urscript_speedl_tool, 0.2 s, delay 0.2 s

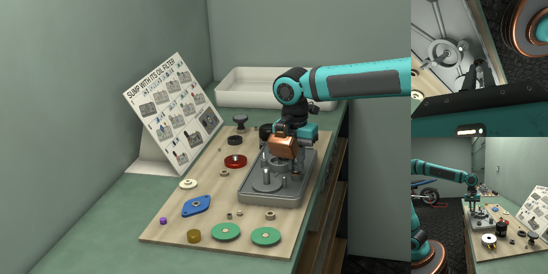R 177 705 1336, 0 100 0, 85 0 -52, 16. Camera 788, -4 41 91, 100 10 0

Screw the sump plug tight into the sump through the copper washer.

speedl(in_tool([0.000, 0.002, 0.001, 0.00, 0.00, 2.06]), a=5)
rq_move(255)
